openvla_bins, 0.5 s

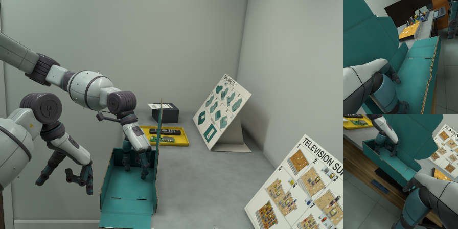R -307 206 1033, -32 91 27, 93 25 28, 86, tips 22 -14 152, 22 129 153, 8 54 93. L -130 201 1270, -10 95 29, -75 -27 60, 37, tips 22 -19 153, 21 -98 154, 9 -54 87. Base. Camera 1439, 8 -95 -31

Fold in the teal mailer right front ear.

180 127 143 127 127 129 183 128 128 128 128 128 128 128 128 128 128 129 128 128 128 128 76 127 133 128 128 125 129 128 128 128 128 128 128
